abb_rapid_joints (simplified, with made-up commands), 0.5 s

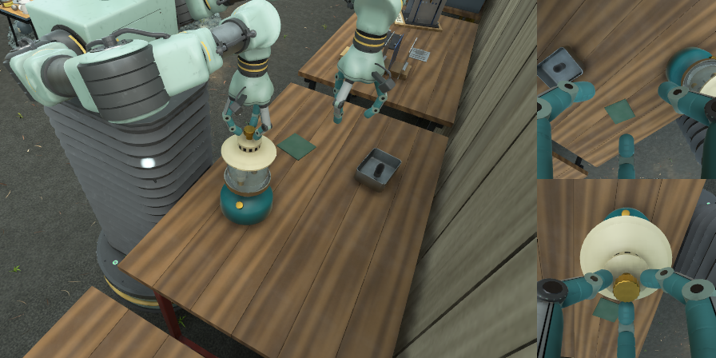R joints 113 17 -96 108 -101 102 76, 414 -22 282, 0 0 -100, -94 35 0, 34, tips 0 -25 146, 22 12 146, -22 12 146. L joints 113 13 -102 58 -109 119 -99, 601 100 338, 0 0 -100, -21 -98 0, 72, tips 0 44 147, 38 -22 146, -38 -22 146. Torso joints 335. Base. Camera 707 -574 790, -26 63 -73, 88 46 7
T_ROB_R: MoveAbsJ [113.0,17.5,-96.0,107.7,-100.9,102.4,76.4], v10, fine, tool0;
T_ROB_R: g_MoveTo 33.5;
T_ROB_R: Set_thumb [0.0,-24.7,146.3];
T_ROB_R: Set_index [21.5,12.4,146.4];
T_ROB_R: Set_middle [-21.5,12.1,146.4];
T_ROB_L: MoveAbsJ [112.8,12.9,-101.6,57.6,-108.5,119.0,-98.8], v10, fine, tool0;
T_ROB_L: g_MoveTo 72.3;
T_ROB_L: Set_thumb [0.0,44.3,146.6];
T_ROB_L: Set_index [38.2,-22.1,146.4];
T_ROB_L: Set_middle [-38.2,-22.1,146.3];
Set_torso [335.4];
Set_base [0.0,0.0,0.0];

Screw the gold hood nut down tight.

T_ROB_R: MoveAbsJ [115.5,17.2,-99.2,107.9,-97.6,98.4,3.0], v30, fine, tool0;
T_ROB_R: g_MoveTo 33.8;
T_ROB_R: Set_thumb [0.0,-24.2,146.2];
T_ROB_R: Set_index [21.1,12.6,146.3];
T_ROB_R: Set_middle [-20.8,11.7,146.4];
T_ROB_L: g_MoveTo 73.0;
T_ROB_L: Set_thumb [0.0,44.6,146.6];
T_ROB_L: Set_index [38.2,-22.6,146.4];
T_ROB_L: Set_middle [-39.1,-22.6,146.3];
Set_base [0.1,-0.2,0.0];
